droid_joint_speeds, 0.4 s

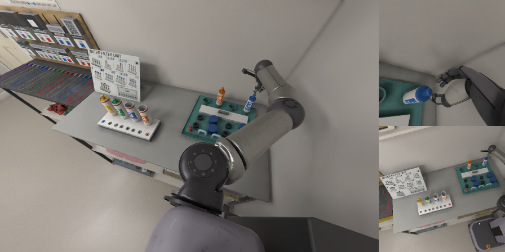R joints 84 135 85 59 -113 -62 60, -117 -755 187, 1 0 -100, -59 -81 -1, 26, tips 13 20 105, 20 59 106, 5 59 106, -8 34 55. Torso joints 765. Base. Head -71 54. Camera 64 -73 668, 19 -55 -81, -95 -32 -1

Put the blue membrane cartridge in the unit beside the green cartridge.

[0.02, 0.00, 0.00, -0.04, 0.02, 0.02, -0.04, 0.67, 0.000, 0.000, 0.000, 0.000, 0.000, 0.000, 0.000, 0.000, 0.000, 0.000, 0.000, 0.000, 0.000, 0.005, 0.000, 0.000, 0.00, 0.00]
